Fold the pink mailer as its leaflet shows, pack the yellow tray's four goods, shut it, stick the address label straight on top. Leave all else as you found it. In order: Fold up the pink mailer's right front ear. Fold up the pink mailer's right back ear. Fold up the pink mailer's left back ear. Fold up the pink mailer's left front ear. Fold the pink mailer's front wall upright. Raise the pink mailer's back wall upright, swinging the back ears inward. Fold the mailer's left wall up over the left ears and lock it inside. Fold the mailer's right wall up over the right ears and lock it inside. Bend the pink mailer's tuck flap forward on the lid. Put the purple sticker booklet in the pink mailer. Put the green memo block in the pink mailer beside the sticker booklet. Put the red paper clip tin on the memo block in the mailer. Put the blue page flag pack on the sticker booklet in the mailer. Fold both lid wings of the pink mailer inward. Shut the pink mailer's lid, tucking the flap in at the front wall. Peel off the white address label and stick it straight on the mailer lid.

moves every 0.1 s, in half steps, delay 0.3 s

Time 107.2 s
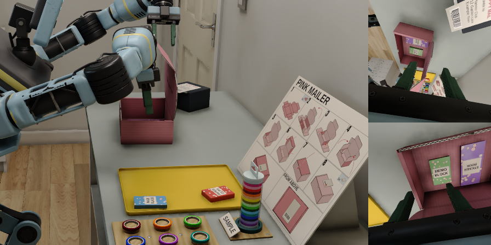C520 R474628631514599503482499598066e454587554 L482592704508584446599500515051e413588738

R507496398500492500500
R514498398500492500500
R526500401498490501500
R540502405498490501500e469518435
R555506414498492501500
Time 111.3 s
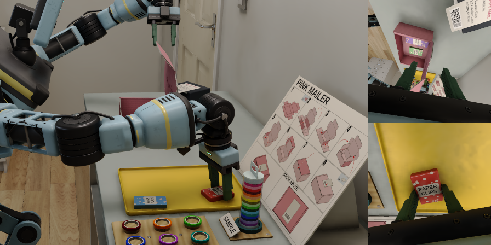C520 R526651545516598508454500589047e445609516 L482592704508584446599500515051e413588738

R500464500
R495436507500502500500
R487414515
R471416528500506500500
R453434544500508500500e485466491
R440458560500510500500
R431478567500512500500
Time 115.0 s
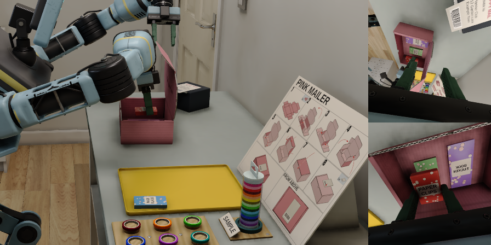C520 R474635645517598502486500599047e455589568 L482592704508584446599500515051e413588738

R500522500
hold
R500502500
hold
R500502500500500500511
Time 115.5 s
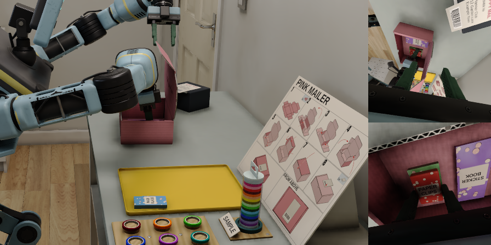C520 R476648645517598503487500599047e458596568 L482592704508584446599500515051e413588738

hold
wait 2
R500496500
R497474500
R495446497
R492422486
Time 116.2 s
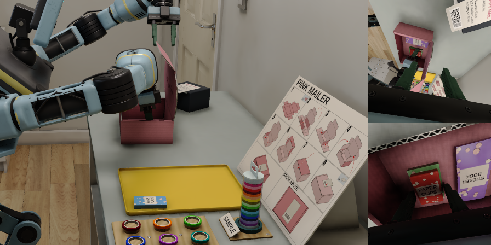C520 R476649645517598503487500599058e458596567 L482592704508584446599500515051e413588738

R491412472e484454477
R494430441498502501500
R495456412
R498478397500502503500
R502490392e484502401
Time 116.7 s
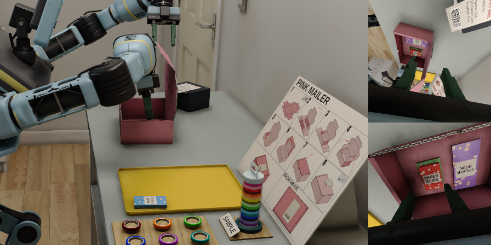C520 R474633642517598503487500599058e455589565 L482592704508584446599500515051e413588738

R505498392
R506498394500502503500
R509502394
R513504393
R517506395e463522420
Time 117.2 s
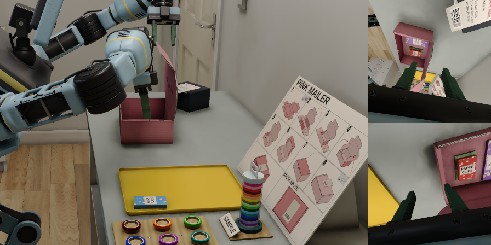C520 R474627612517599502488500599058e450589535 L482592704508584446599500515051e413588738

R517508395498502501500e457520422
R517508395
R519508394500500503500
R520508396500500503500
R520508396
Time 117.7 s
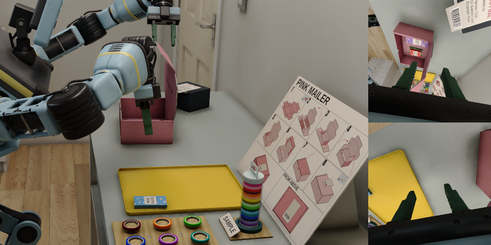C520 R477628586516599502489500599058e442594516 L482592704508584446599500515051e413588738

R518508397498502501500e452520451
R517508395
R519508394
R519508398498500501500
R516506414
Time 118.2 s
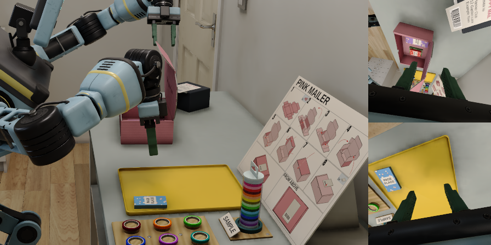C520 R483630558514599502490500599058e429602500 L482592704508584446599500515051e413588738

R511506436
R506504465500502500500
hold
hold
hold
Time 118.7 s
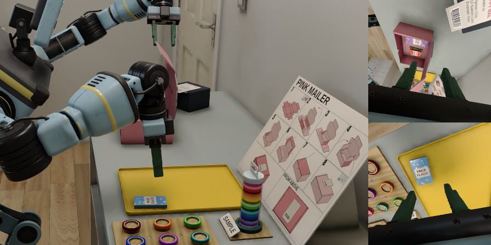C520 R487632533514599501490500599058e420607493 L482592704508584446599500515051e413588738

hold
R490512497500498500495
R478530494
R471548492500498500500
R472558494
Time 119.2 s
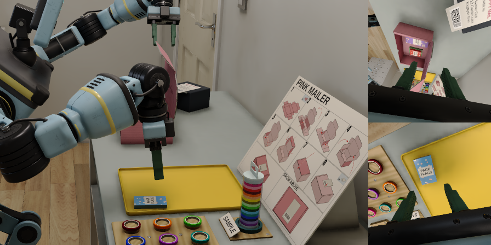C520 R487632532514599501490500600057e419608492 L482592704508584446599500515051e413588738

R483556495
R494546499
R500538500
R500530500
R500518500
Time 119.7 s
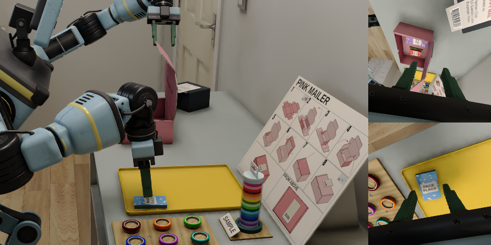C520 R481644530514599501489500599053e413613488 L482592703508584446599500515051e413588738

hold
hold
hold
R499500498500498500497
hold
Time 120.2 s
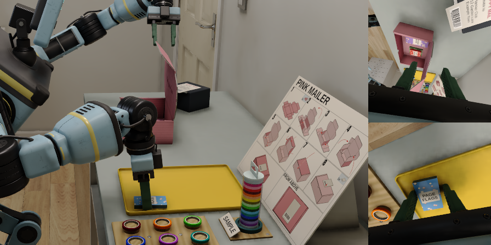C520 R481651530514599501489500599053e411614488 L482592704508584446599500515051e413588738

R500500500
R500500500500500500497
hold
R500500500500502500497
hold
R500500500500500500497
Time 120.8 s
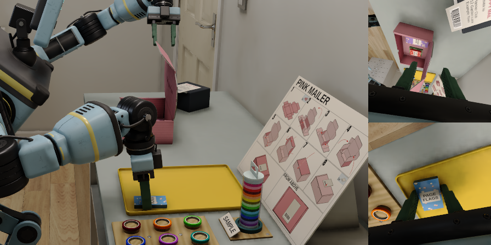C520 R481651530514599502488500599047e411614488 L482592704508584446599500515051e413588738

hold
hold
R500486500
R501460502e508486507
R500434510e514476512
R499414521e525470516
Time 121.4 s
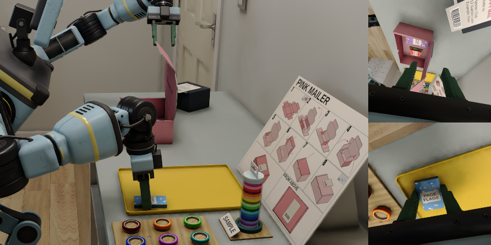C520 R481651530514599502489500599044e411614488 L482592704508584446599500515051e413588738

R495416545e536466523
R494434573
R493458592
R491482599
R490494604500498500500
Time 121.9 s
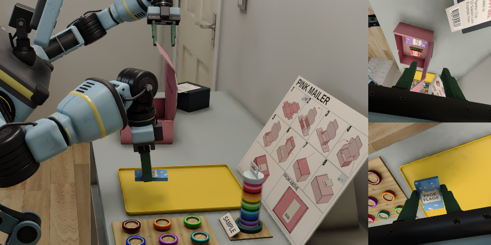C520 R481634535514599502489500599044e416608491 L482592704508584446599500515051e413588738

R489498605e549472546
R489496605e548468551
R490496604e549472556
R491496606e549472563
R491496606e547470570
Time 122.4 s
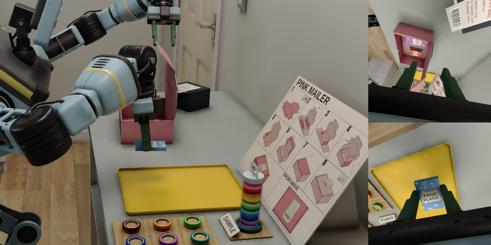C520 R478628565514599501488500599044e433599505 L482592704508584446599500515051e413588738

R489498605
R489498605500498497500
R490498604
R489498605
R487500604e526478589
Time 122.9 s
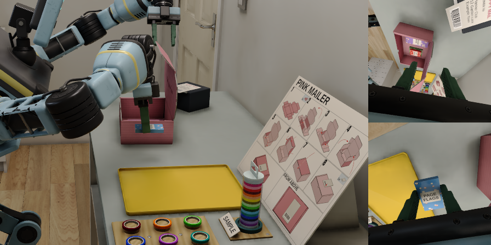C520 R475627594513599501488500599044e446591525 L482592704508584446599500515051e413588738

R487502604e520478591
R487502604e517484596
R487504604e512490597
R487504604e506492599
R486504605e501496598
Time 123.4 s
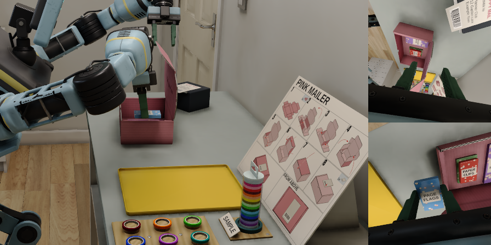C520 R471627623514599501487500599044e453586550 L482592704508584446599500515051e413588738

R486504605e493496602
R486504605e486498600
R487504594e483500592
R491502576
R494502548
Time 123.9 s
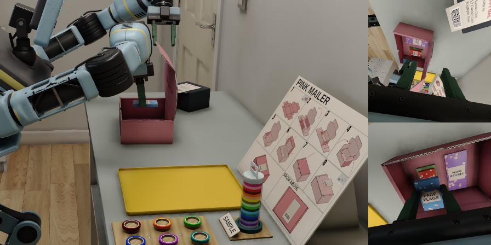C520 R468628648513599501487500599044e453585572 L482592704508584446599500515051e413588738

R496500521
hold
hold
hold
hold
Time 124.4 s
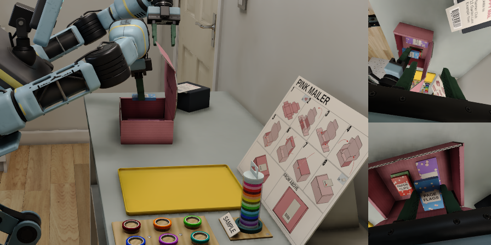C520 R466628666513599501487500599044e450586589 L482592704508584446599500515051e413588738

R506524501
R508550501
R510574500
R510580500e515536496
R506568501e510528497
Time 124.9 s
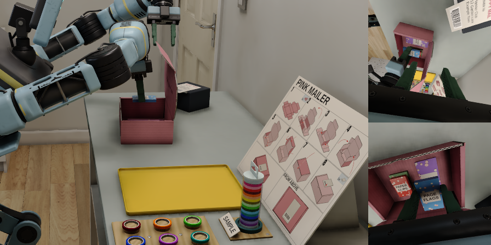C520 R467633666513599502487500599044e451588589 L482592704508584446599500515051e413588738

R503546500
R501522502
hold
R500500500
hold
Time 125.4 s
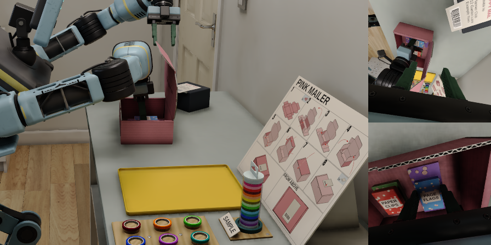C520 R468648666513599502487500599044e454595588 L482592704508584446599500515051e413588738

hold
hold
R500500500500498500512
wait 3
R497484500
R494460499
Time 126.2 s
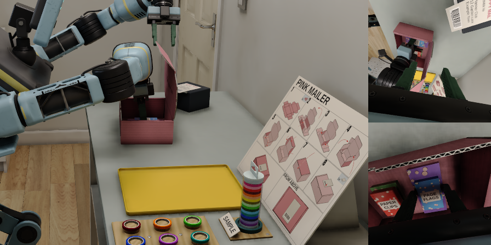C520 R468649666513599502486500599056e454596588 L482592704508584446599500515051e413588738

R495432497
R494412489502496499500e487454493
R498408471503486498500e492454463
R505420445506472495500e504468431
R513436426509460495500e512482405
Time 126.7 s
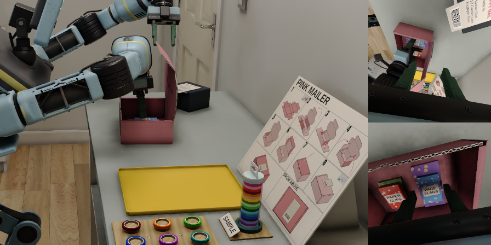C520 R467638665514599502486500599056e452589587 L482592704508584446599500515051e413588738

R519448414509454495500e511492390
R519454411509454495500
R518454410511454494500
R518454410511452494500
R517454411509452495500
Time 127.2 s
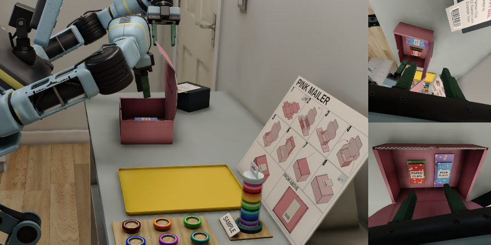C520 R469620650516598513459495591056e453584568 L482592703508584446599500515051e413588738

R517456411509452495500
R517456411511452494500e480516416
R521456417512450493500
R529456427512446493500
R545466450513442490500 L500506497
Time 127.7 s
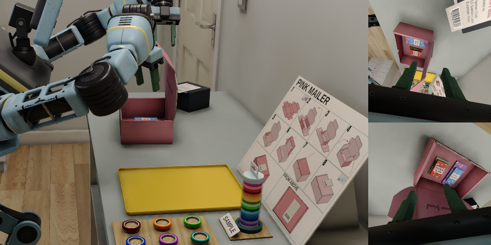C520 R474606623512594532420490560056e451590536 L482592704508584446599500515051e413588738

R563476483516438488500 L503518490
R570494514517440486500 L506532482
R566514535516446488500 L507546474500502497500
R548532541513462490500 L507552467
R522548544508480494500e513524520 L506554465
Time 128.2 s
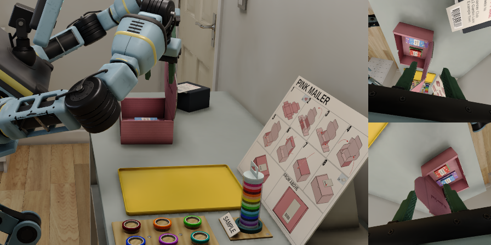C520 R484597609502588547401494515056e451594532 L482594702508584446599500515051e413589739

R504552538 L505548471
R496548531 L503538478
R496536524 L503522488499502498500e497506505
R499516511 L502508493
hold
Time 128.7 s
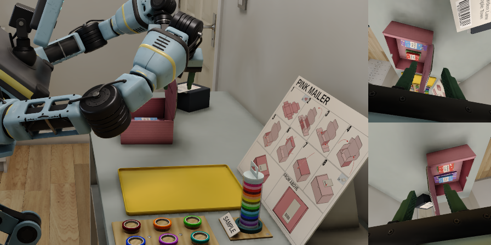C520 R495607620494584554401502486056e456602540 L484608694508584446599499514051e413598742

R500500500 L500500500
hold
R500500500500502500460 L500500500500500500460
R499498498500506500460 L500500500501498502460
R499498498498508501460 L500500500501498502460
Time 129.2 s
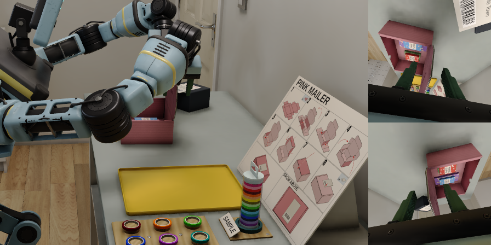C520 R494610622494584554401502486056e456603541 L484610692509584446599498513051e413598742

L500500500500500500467
L500500500
R500500500500500500460
R498500501502510499471 L498500497500490500500
R491500502502528499500 L493500495500472500500
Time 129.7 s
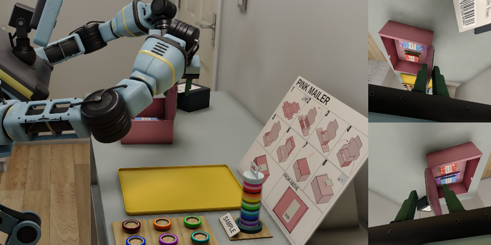C520 R494610622496584554400501490036e456603540 L484610692508584446599499514003e413598742

R487500503500542500500 L488500494500458500500
R485500504502548499500 L485500491500452500500
R484500505500550497500e488486471 L485500491500450500500
R484500505500550497500e490478480 L484500490500448500500e463484524
R485500507500550497500e491476492 L486500488500448500500
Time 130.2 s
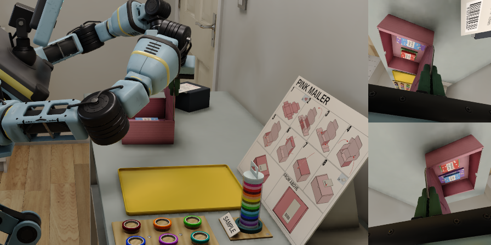C520 R492610622508584554401501513002e454603534 L482610692521584449593499536002e407599749

R485498510500552497500e493472501 L487500487499448498500
R486500511502552496500 L486502485499448498500
R486500511501550494500 L486502485500450497500
R486498511501550494500 L489500483500450497500e505490493
R489500511502550493500 L492502483499450496500e513490487
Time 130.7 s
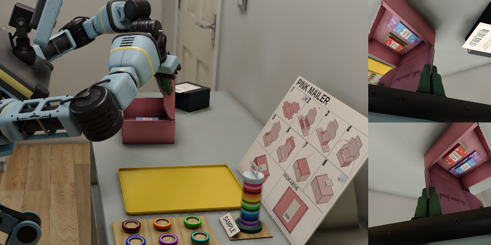C520 R488610624533583545418501557002e451597532 L479610689544582464565498576002e399595754

R495502509503550490500 L497504480498450494500e521490481
R496502508504550489500 L501504479498450491500e531496475
R501502507505550486500 L504504476497452490500
R502502506506548485500 L507506477496452488500
R510506500507544479500 L512510473496454482500
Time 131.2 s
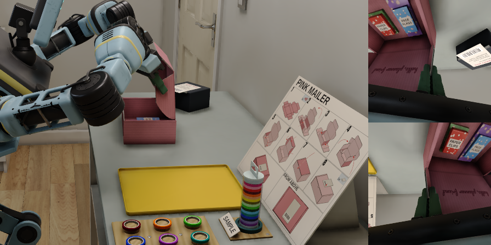C520 R485611626552580529449502586002e452591537 L476610685559579485527498596002e400592752

R522512493509538470500 L524512469497460474500
R530518484510526461500 L533520467501472466500
R533526474507514454500e501514482 L534528468504486459500e532510470
R530528474505504451500 L529532472508496455500e525516480
R523528477505502451500 L521530478508500455500
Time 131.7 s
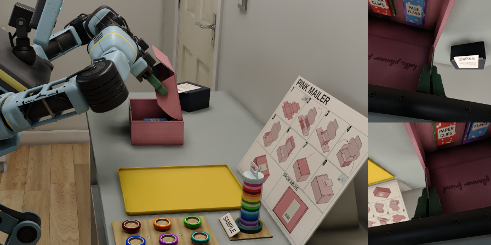C520 R487613627571569509489498599002e453588546 L479612678572568510484502599002e410590742

R513522485503502462500 L513524485507500467500
L505512493
R502500499 L502502499502498499500
hold
L500500500
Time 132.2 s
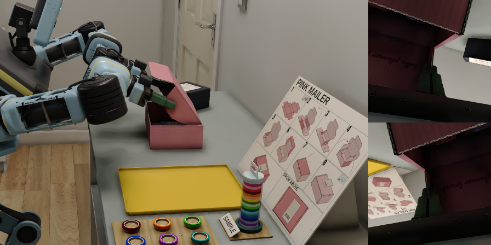C520 R494621621593536509493494600002e454594540 L486620671593534516480506598002e417596737

R501500502498500497540
R500498500498500497540
R500498500498502497540
R500500500499502498540
R500500500500502500540
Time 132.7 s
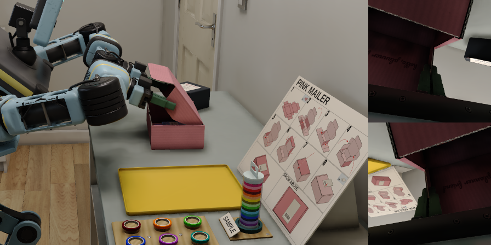C520 R494621621593535509493494600010e454594540 L486620671592534517480506598002e417596737

R502500499500500500529
R500500500
hold
R488496501500488500500
R471490505500468500500
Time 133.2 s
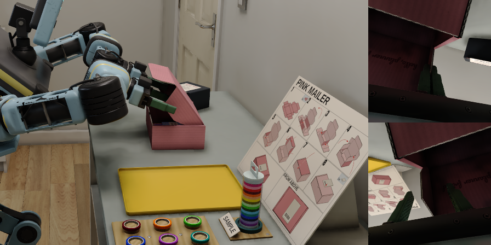C520 R494620621593535508493495600075e454594541 L486620671592535517480505598002e417596737

R459482496497452502500e464500412
R458476479488444507500e446508382
R476474453477450513500e438522381
R502472425467464513500e438526401
R514470428461468515500e449510435
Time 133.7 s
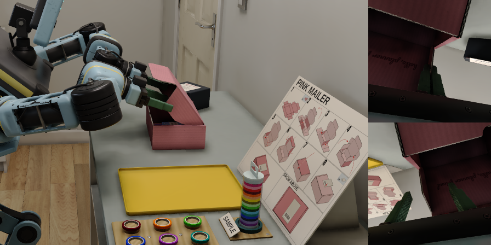C520 R488618621590535527473496596075e450594530 L486620671592535517480505598002e417596737

R515462458460462516500e475496474
R509454495462452517500e503490508
R501452524465446517500e524478537
R496452541468444517500e541476562
R495450545469442519500e548478577
